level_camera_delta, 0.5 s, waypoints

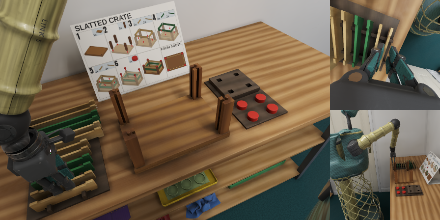R -298 466 236, 1 100 0, 38 0 -92, 16. Base. Camera 1361, -6 71 70, 100 9 0

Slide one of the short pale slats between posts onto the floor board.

R497550499500501501500 B500500500
